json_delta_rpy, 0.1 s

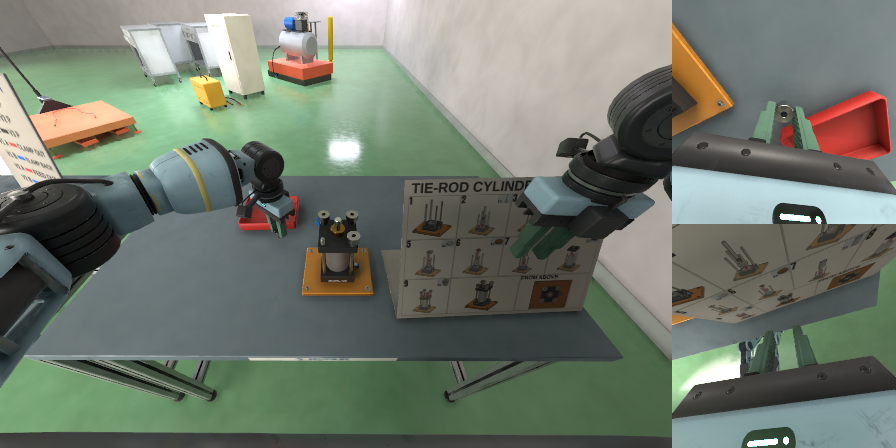R 417 -309 220, 0 1 -100, -7 -100 -1, 26. L 617 161 51, -1 1 -100, 63 78 0, 25. Base. Head 0 45. Camera 192 0 502, 71 0 -71, 0 -100 0

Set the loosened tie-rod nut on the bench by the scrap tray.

{"left": {"position": {"x": 0.8, "y": 0.1, "z": -5.7}, "grip": 0.17}}
